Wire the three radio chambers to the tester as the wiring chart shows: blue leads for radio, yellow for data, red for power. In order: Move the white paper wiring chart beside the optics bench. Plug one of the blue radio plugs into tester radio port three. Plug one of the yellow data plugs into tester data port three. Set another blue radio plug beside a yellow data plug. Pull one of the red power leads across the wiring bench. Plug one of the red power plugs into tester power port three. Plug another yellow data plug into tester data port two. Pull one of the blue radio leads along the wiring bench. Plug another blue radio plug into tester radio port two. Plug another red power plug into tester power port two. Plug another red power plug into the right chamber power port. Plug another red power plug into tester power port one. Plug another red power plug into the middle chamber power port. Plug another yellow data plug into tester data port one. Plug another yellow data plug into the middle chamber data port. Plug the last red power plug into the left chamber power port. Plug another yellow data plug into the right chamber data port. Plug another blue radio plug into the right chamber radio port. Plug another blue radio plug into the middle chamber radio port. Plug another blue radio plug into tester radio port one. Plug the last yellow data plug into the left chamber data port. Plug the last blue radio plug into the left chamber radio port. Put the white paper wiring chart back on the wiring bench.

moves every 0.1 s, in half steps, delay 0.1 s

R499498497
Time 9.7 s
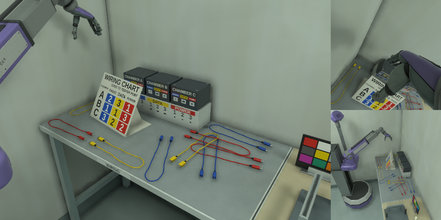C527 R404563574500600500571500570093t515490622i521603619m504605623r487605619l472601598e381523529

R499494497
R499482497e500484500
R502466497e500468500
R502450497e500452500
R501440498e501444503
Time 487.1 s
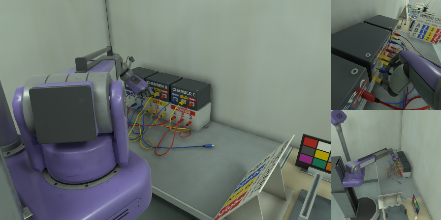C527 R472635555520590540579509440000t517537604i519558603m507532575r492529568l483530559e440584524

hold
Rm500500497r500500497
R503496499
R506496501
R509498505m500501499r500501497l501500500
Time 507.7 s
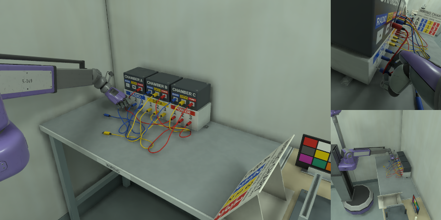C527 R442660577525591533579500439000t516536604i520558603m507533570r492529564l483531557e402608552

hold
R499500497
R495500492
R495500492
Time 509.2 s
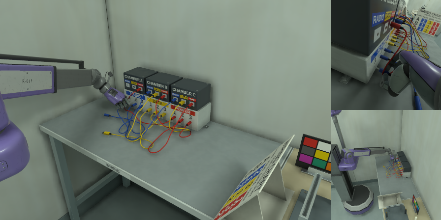C527 R441660576525591533579500439000t517536604i519558604m507533573r492529566l483531559e401607550

R502494501
R503496502
R503498502
R502498501
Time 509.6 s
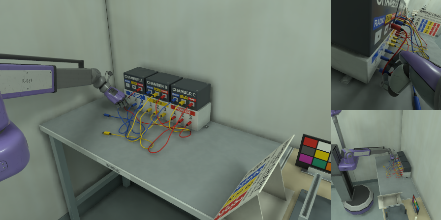C527 R441659577525591533580500440000t517536604i519558604m507533573r492529566l483531559e401607551

R502498501
hold
R504498498
R501498498
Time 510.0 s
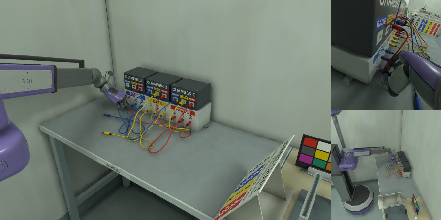C527 R442659577525591533580500440000t517536604i519558604m507533573r492529566l483531559e401607551

R500498500
R501498503
hold
hold
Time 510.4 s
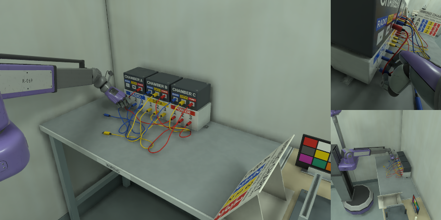C527 R442659578525591533580500440000t517536604i519558604m507533573r492529566l483531559e402607552

Rt501505497m500500501
Ri500494497m499500500r500500498
Rt502506496i501493496m500500499r500500497l501500500
Rt501506497i501494497m500500498l501500499
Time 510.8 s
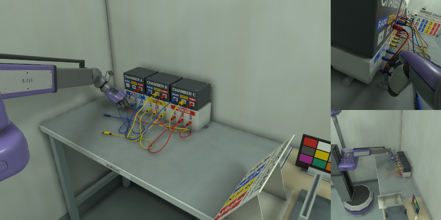C527 R442659578525591533580500440000t517536604i519558604m507533573r492529566l483531559e402607552

Rt501504498i501496498m500500499l501500500
Rm500500501r500500499
Rl501500502
hold
hold
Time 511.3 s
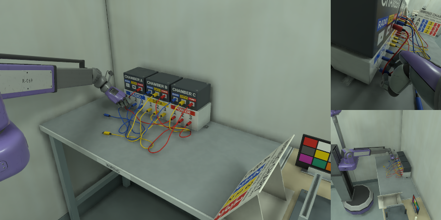C527 R442659578525591533580500440000t517536604i519558604m507533573r492529565l483530558e402607552

R501494498501500498500t501506497i501494497
R502490497m500500499r499500498l500501500
R503490499505500496500m500500498
R503494499509500494500l501500499
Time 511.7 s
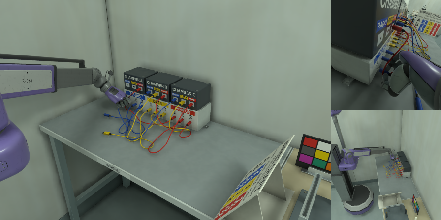C527 R442658578525591533580500440000t517536604i519558604m507533572r492529565l483531558e401606551

R502498501511500493500
R502498501511500493500
R502498501508500495500
R503498502t502507496i501493496m500500499r500500498
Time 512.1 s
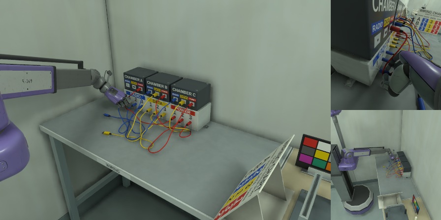C527 R443658578530587539580500440000t516536604i519558604m507533571r492529565l483531557e400608549

R502500501501500498500t502509495i501492495
Rt503510494i502491494
R503498499t503511494i502490494
Rt502512493i502489493
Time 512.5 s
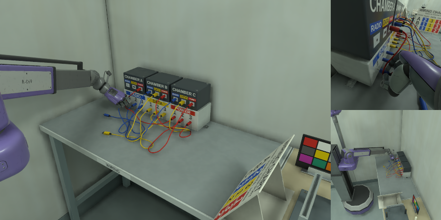C527 R443658578531586540580500440000t516537604i519558603m507533570r492529564l483530557e400608549

hold
Rt503512493i502489493
hold
hold
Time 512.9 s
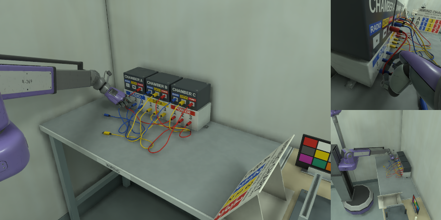C527 R443658579531586540580500440000t516537604i519557603m507533570r492529564l483530557e400608549

Rt503511493i502490494
Rt503512492i503489493
Rt503511493i502490494m500500501r499500500l500500502
R499498497499500502500t502504497i501497498m500500503r500501506l500500505
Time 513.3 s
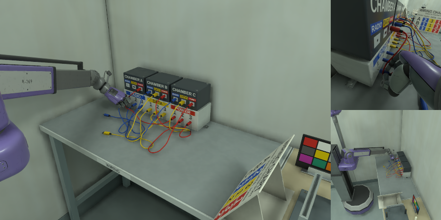C527 R443658579530586540580500440000t516537604i519557603m507532571r492529565l482530557e400608549

Rt501497500i499505501m499502509l500501511
R499498497499500502500t501494501i499508502m499502510r499502511l500501508
R499500497t500493502i498508502
R500506496t501495501i499505501l500501502
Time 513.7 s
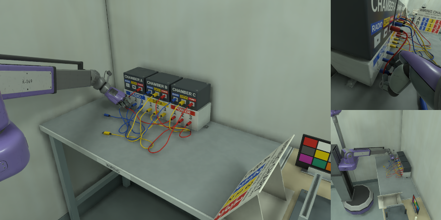C527 R443659578530587540580500440004t517531605i518566605m506534581r491531576l482531566e400608549

R501508494t501499499i500501500m500501503r500501502l500501505
R500506493t500500499i500499500m500501503
Rm500501503l500501502
Rm500501503l500501501
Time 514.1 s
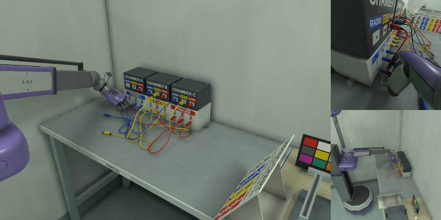C527 R443660578530587539580500440005t517530604i518566605m506535583r491532578l482532570e400609549

Rt500502500i500498500m500501503
Rt500505500i501495499
Ri501495499
Ri501495499
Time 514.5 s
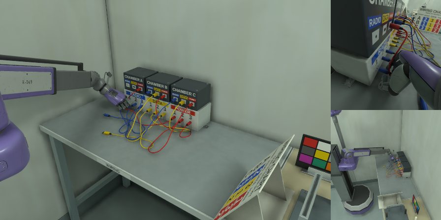C527 R443660578530587539580500440000t517534604i519562605m506536586r491532578l482532570e400609549

Ri500501500
Rt500502500
Rt500503500
Rt500503500
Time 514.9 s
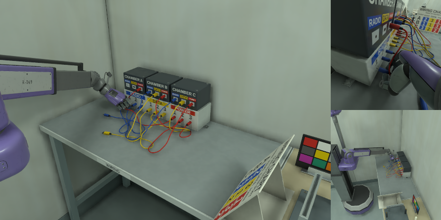C527 R443660578530587539580500440000t517537605i519563605m506536586r491532578l482532570e400609549

hold
R501496498t501504497i501493497m500499499r500499498l501500499
R502496501t502510493i502488493m500498496r500499496l501499496
Rt502514490i503484490m500498496r500499496l502499496
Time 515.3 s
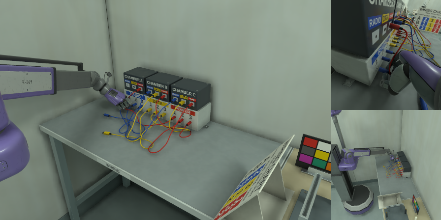C527 R443660578530587539580500440000t518538604i519561604m506535585r491531576l482532568e400609549

Rt502514491m500498496r500499496l502499496
R501496498m500498496r500499496l502500496
Rt502514491m500499496r500499496l501500496
Rm500499496r500499496l501499496
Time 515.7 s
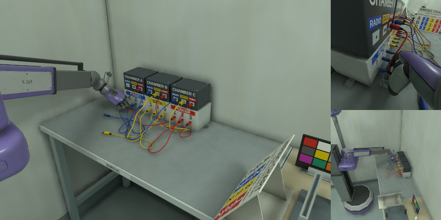C527 R443660578530587539580500440000t518539603i519560603m506533580r491530572l483531563e400609549

Ri503485491m500499496r500499496l500499496
Rm500499496r500499496
Rm500499496r500499496l500500498
Rt502515491m500500496r500500496l500501498
hold
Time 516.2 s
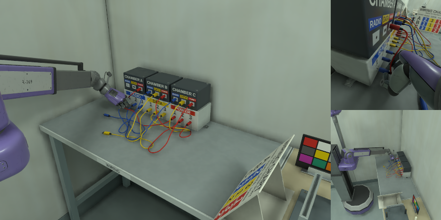C527 R443660578530587540580500440000t517538603i519560604m507532573r492529566l483531557e400609549

R500498500m500500497r500500496
R499496502
R501496506
R505498508
R508500510
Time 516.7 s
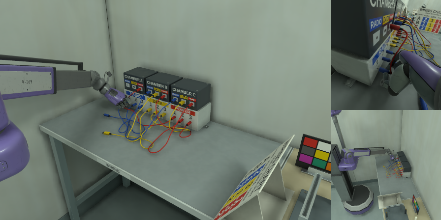C527 R443659578530587539580500440000t517538603i519560604m507532571r492529564l483531556e400609550

R509500512
R510500514
R511500516
hold
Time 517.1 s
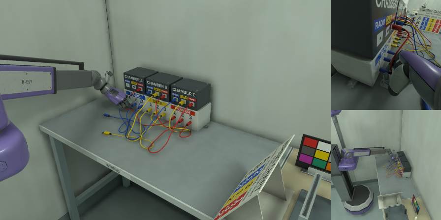C527 R444660580530587540579500439000t517539603i519560604m507532571r492528564l483531556e401609551

hold
hold
hold
hold
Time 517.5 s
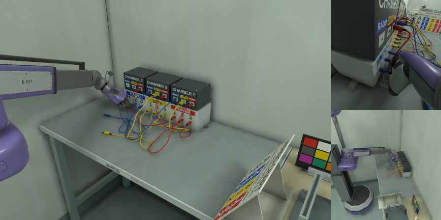C527 R444659580530587540579500439000t516539603i519560604m507532571r492529564l483531556e401609551

hold
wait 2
R502500504i503486491m500501500
R500500500t503508495i502491494m500501503r500500503l501499504
R500500500t502499499i500499499m500501506r500501506l500500510
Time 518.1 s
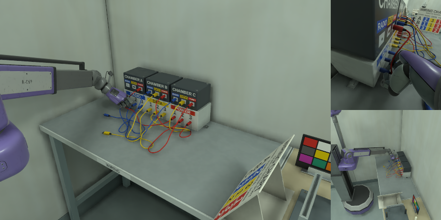C527 R444659580530587540579500439000t516539603i519560604m507532571r492528564l483531556e401609551

R498498499t500492501i499505501m500502509r499503512l499501512
R494496494i499506502m500502507r499503510l500501507
R491496488t500492502i499505502r499502508
R486494477t501497500m500501503r500502505l500501502
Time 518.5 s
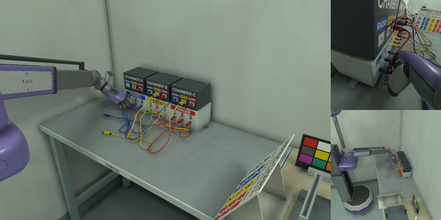C527 R443659580530587540580500440004t517531604i518566605m507534580r491531577l482531567e400609550

R481492470i500501500m500501503r500501503l500501504
R474490463i500499500m500501503
R471488459m499501503r500500499
R466480456m499501503r500499498
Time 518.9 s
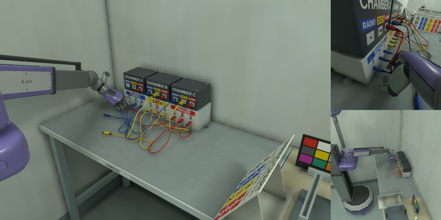C527 R438658573530587540580500440007t518529604i518566605m507535583r491532580l482532571e396607544

R468476457m500501503
R478480470r500499498
R492490486
hold
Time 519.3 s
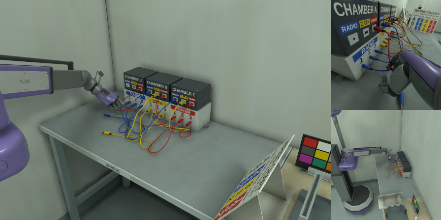C527 R434655567530587540580500440007t518529604i518566606m507536586r491532579l482532571e392604538

hold
hold
R502498497t499497500i499503500
R503498495t499493501i499507500
